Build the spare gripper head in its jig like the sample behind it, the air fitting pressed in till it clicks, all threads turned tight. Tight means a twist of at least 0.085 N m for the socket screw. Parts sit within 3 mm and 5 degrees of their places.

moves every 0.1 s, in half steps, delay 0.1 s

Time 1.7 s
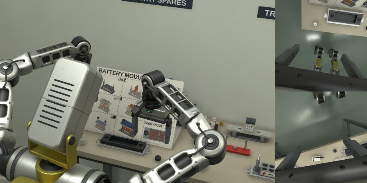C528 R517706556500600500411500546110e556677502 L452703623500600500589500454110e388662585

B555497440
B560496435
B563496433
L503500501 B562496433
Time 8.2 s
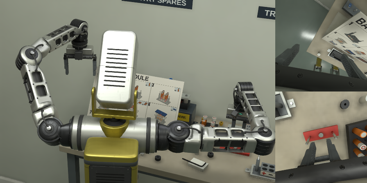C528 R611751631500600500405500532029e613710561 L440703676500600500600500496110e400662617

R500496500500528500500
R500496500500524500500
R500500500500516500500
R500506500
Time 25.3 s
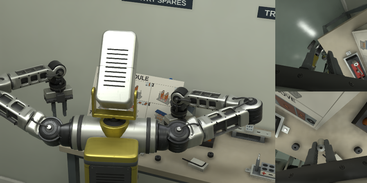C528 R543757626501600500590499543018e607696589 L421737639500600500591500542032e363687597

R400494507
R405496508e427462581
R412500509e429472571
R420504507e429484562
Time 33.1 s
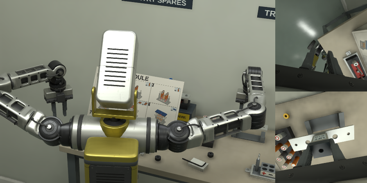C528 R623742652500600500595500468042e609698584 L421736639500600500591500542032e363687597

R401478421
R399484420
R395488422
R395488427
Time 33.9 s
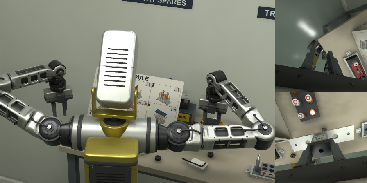C528 R577735621501600500594499467042e613707564 L421736639500600500591500542032e363686597

R373488480e487438565
R372488494e475418581
R374488506e457408596 L500500500
R371488516e440408606
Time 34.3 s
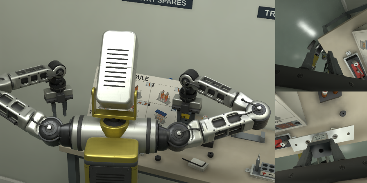C528 R549733618501600500594499467042e610694578 L421736639500600500591500542032e363687597

R373488529e421416608
R374490537501502502500e408428603
R377492540e401442592
R384494539e398456581
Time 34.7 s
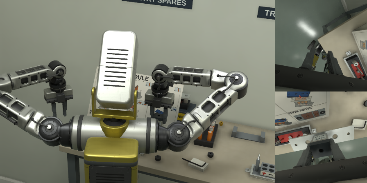C528 R522731624501600500594499466042e593676600 L421736639500600500591500542032e363687597

R392500537e401472568
R398506537e405484558
R409514532e414494547
R423524528e426502540
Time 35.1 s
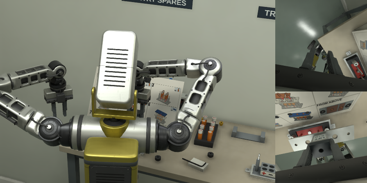C528 R497732633501600500594499466042e567668618 L421737639500600500591500542032e363687597

R445538520
R468544512
R485534505
R493518503
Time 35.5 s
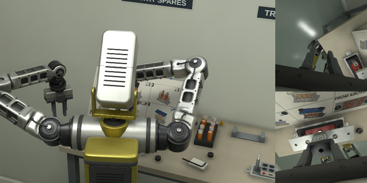C528 R490740636500600500594500466042e559670623 L421737639500600500591500542032e363687597

R498506501
hold
hold
R499504498
R499510498
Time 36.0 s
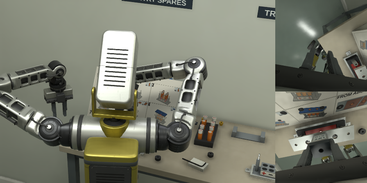C528 R489742636500600500594500466042e559672624 L421737639500600500591500542032e363687597

R500516500
R500522500
R500524500
R500522500
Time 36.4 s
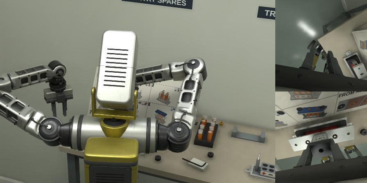C528 R489746636500600501594500466042e558673625 L421737639500600500591500542032e363687597

R500516500
R500510500
hold
hold
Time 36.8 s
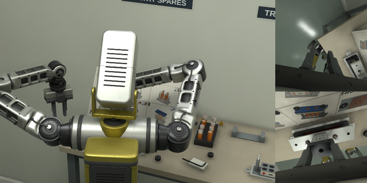C528 R489749636500600501594500466042e558675626 L421737639500600500591500542032e363687597

R500504500500502500516
hold
hold
hold
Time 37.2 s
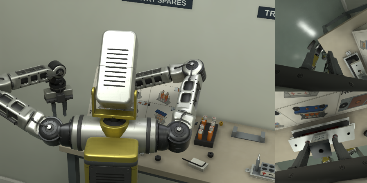C528 R489750636500600500594500465058e558675626 L421737639500600500591500542032e363687597

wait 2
R500480500
R500460500
R502448499
R508442494
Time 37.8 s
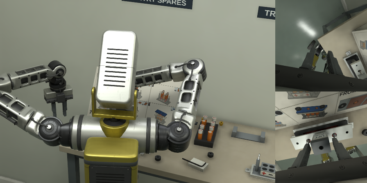C528 R489746636500600501594500465058e558673625 L421737639500600500591500542032e363687597

R535442480499504498500
R561448466499508498496
R581466455501510497500
R590484451501510497500e581494442
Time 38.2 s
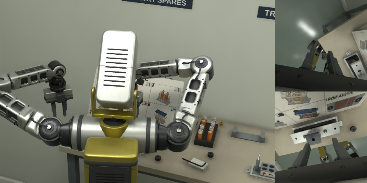C528 R496733632500600501593500462054e566668619 L421737639500600500591500542032e363687597

R593498454501512497500e586506437
R596506459500514496496e586520437
R601512477500516496500e583534436
R603512495500516496500e581546435
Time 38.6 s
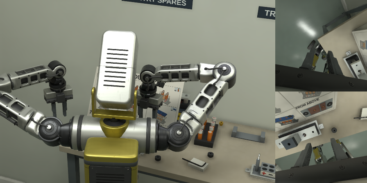C528 R517732622502600502589499454050e585670605 L421737639500600500591500542032e363687597

R603512515500518496500e571550438
R600514532502518495497
R597514544502518495500
R592514553503518497500
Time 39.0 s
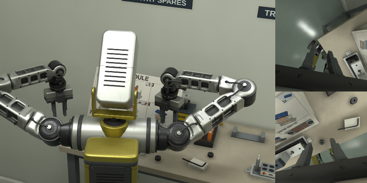C528 R539734625505600502582497443047e601681592 L421736639500600500591500542032e363687597

R588512559505518496500
R586512565504518494500
R584514570504518494500
R581514573505518496497e500506504
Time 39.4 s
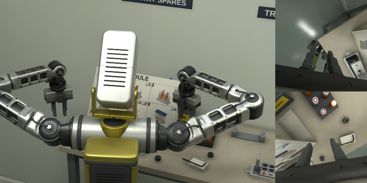C528 R558737637507600504573497432047e606689586 L421737639500600500591500542032e363687597

R577512575503518497500e495498513
R576510576505518496500e491494519
R576514576505518496500e489496525
R576514576505516496500
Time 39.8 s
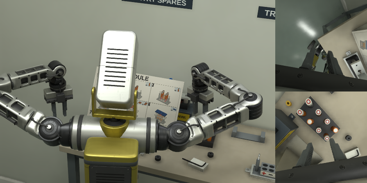C528 R575739653510599504563497423044e606689588 L421737639500600500591500542032e363687597

R573516575505516496500
R569520572505516496497
R564524565505514496500
R559530559505514496500
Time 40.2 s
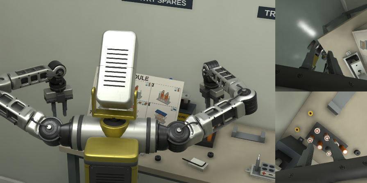C528 R591743669513599506553498415041e602689596 L421737639500600500591500542032e363687597

R552538553505512496500
R545544548504510498500
R537548538504508498500
R528552529503506497500
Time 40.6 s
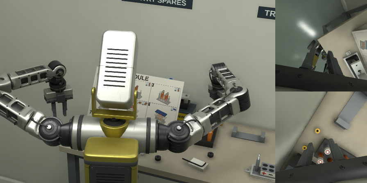C528 R602750680514599506545499411041e598692605 L421737639500600500591500542032e363687597

R517554519
R507550510
R503534503
R503518501
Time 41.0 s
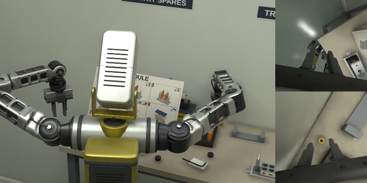C528 R606761685516599507543500410041e595697609 L421737639500600500591500542032e363687597

R500508500
hold
hold
hold
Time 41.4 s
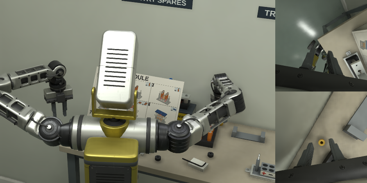C528 R606764685516598507543500410041e595698610 L421737639500600500591500542032e363687597

R500516500
R500530500
R500526500
R500512500
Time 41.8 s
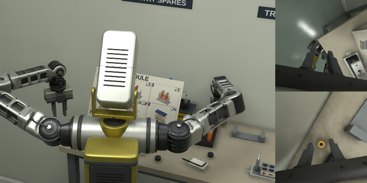C528 R606768685516598507543500410041e595700610 L421737639500600500591500542032e363687597

R500506500
hold
R500500500
R500498500500500500460
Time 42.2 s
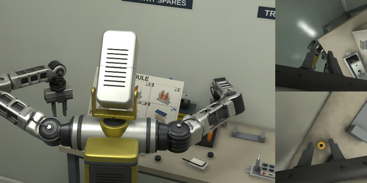C528 R606769685516598507543500410041e595701610 L421737639500600500591500542032e363687597

hold
R500500500
hold
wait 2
R499472498
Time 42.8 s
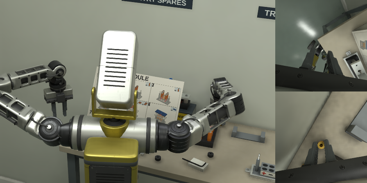C528 R606769685516598507543500410017e595700610 L421737639500600500591500542032e363687597

R498440496
R491408491500494500500e505458482
R480392480498486501500e508452474
R464392459495472502500e516456462
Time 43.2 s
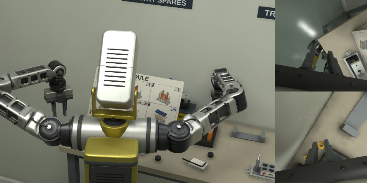C528 R605754683516598508546500411017e596695608 L421737639500600500591500542032e363687597

R450408441493460503500
R433436425491448504500
R421462413491440504500
R415486409492434506500
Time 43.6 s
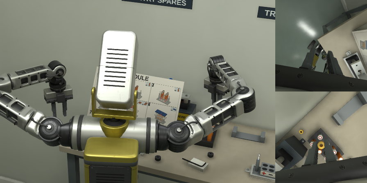C528 R590736667510599508576497435017e603689593 L421737639500600500591500542032e363687597

R413502408494432505500
R406508413494430505500
R398510419494428505500e510504474
R389512429496426506500
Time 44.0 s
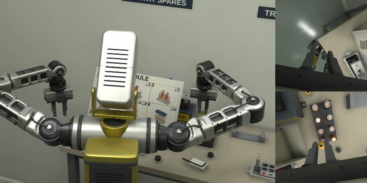C528 R570736648503600508599498483017e608692584 L421737639500600500591500542032e363687597

R385512440498426505500
R380512453499428507500
R374510464499428507500
R370510475501428506500e460462566
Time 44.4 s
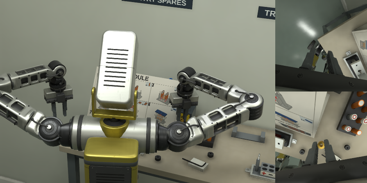C528 R547738637497600507595501531017e606690587 L421737639500600500591500542032e363687597

R372510483503430507500e446462575
R377512489505436506500e440470577
R380514492505440506500e436478577
R390514494505444506500e433484570
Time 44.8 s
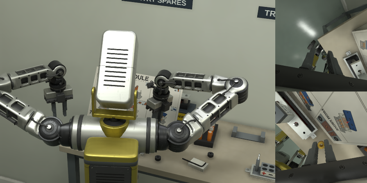C528 R517741634490599506564502577017e591681607 L421737639500600500591500542032e363686597

R402516496505448506500e435490560
R420524497505458506500e444504551
R437528497504470505500e457510541
R464524498503482503500
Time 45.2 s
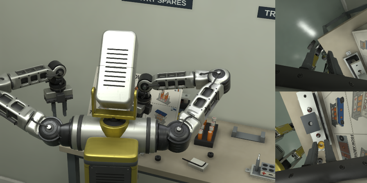C528 R501745633485599506539500592017e581679616 L421737639500600500591500542032e363687597

R487516499
R497508499
hold
hold
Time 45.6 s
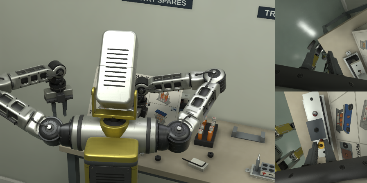C528 R498748633484598506534500594017e577681620 L421737639500600500591500542032e363687597

R500506500
R502510499
R502518499
R500524500
R499526498
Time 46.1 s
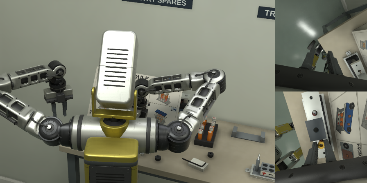C528 R498750633484598506534500594017e578682620 L421737639500600500591500542032e363687597

R500524500
R500518500
R500512500
hold
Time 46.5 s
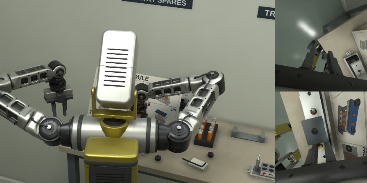C528 R498755632484598506534500594017e577684622 L421737639500600500591500542032e363687597

hold
R500504500500500500515
hold
hold
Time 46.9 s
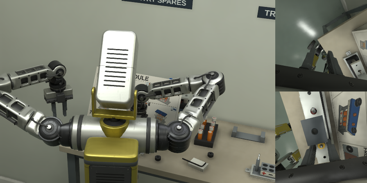C528 R498756632484598506534500594033e577685622 L421737639500600500591500542032e363687597

hold
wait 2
R501482502
R504462500
R528450498502492499500
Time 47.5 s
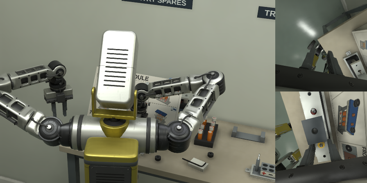C528 R499753632484598506534500594032e577684621 L421737639500600500591500542032e363687597

R556450499505480496500
R582462498506472493500e568502441
R599480495506468493500e576514429
R605490495506466493500
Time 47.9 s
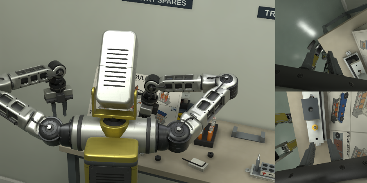C528 R515743632486599508515495599032e592684608 L421737639500600500591500542032e363687597

R606496496507464490503
R605500499507464490500
R602502503507466490500
R598504509504466489500
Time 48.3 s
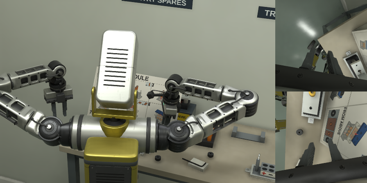C528 R536743632489599509491490599035e604691594 L421737639500600500591500542032e363686597

R591504518504464489500
R585502528506464489500
R580502537506466489500
R573502546504466489500
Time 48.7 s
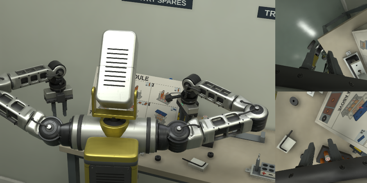C528 R555743636493599511464487592035e610698581 L421737639500600500591500542032e363687597

R566502554504464489503e497494503
R557502564504464489500
R551500574504466489500
R546502583504466489500
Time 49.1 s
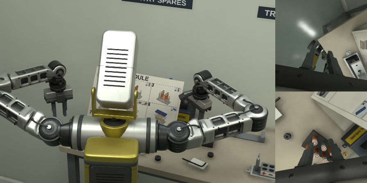C528 R569743649497599512440488579038e610698581 L421737639500600500591500542032e363687597

R540502589504464489500
R535504592502466490500
R531508594502468490500
R527514591504468489500
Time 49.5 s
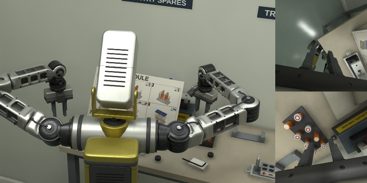C528 R578744669501599514421492561038e605696593 L421737639500600500591500542032e363687597

R525520585504470489500
R523528575502474490500e463496554
R518536564501478493500e465502549
R514542551502482495500e473516538
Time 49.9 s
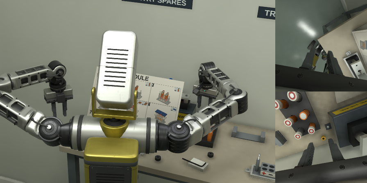C528 R584749686505599515409498542038e598695606 L421737639500600500591500542032e363687597

R511550539502488495500
R506552524501492497500
R503548512
R500534504
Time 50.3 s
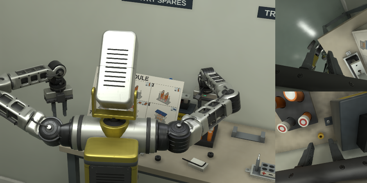C528 R586760693506599516406500534038e593699613 L421737639500600500591500542032e363687597

R498520501502500499500
hold
R500502500
hold
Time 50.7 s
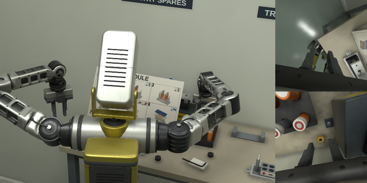C528 R586764694506598516406500534038e592702614 L421737639500600500591500542032e363687597

hold
R500516500
R502530499
R502528499
R500514500
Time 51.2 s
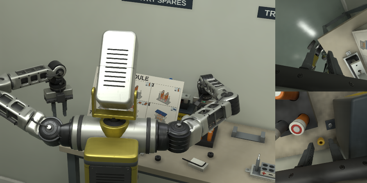C528 R586768694506598516406500534038e592704614 L421737639500600500591500542032e363687597

hold
hold
R500500500500500500462
hold
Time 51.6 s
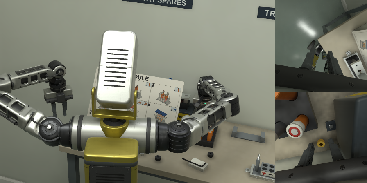C528 R586769694506598516406500534038e592704614 L421737639500600500591500542032e363687597

hold
hold
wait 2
R499472498
R499440494
